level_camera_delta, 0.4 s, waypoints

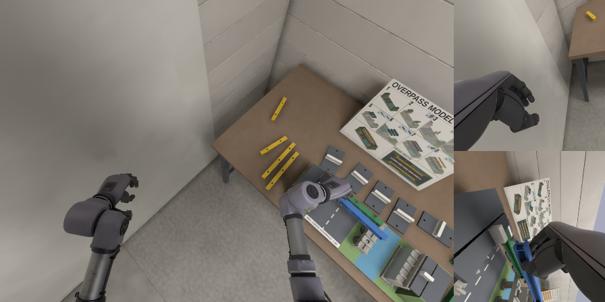R 415 771 119, 60 72 -36, 66 -18 73, 7, tips 15 35 124, 21 55 125, 5 60 125, -12 43 56, -28 40 51. L -329 729 134, 0 100 0, 0 0 -100, 24, tips 15 -27 124, 22 -66 125, 5 -66 125, -11 -40 66, -27 -38 59. Base. Head 0 69. Camera 935, 0 93 36, 100 0 0

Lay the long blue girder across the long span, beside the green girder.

R500531500498493502493t502519494i499492497m500484491r500500500l500500500 L500500500500500500501t500501500i500500500m500500500r500500499l500499500 B500500500 E499500
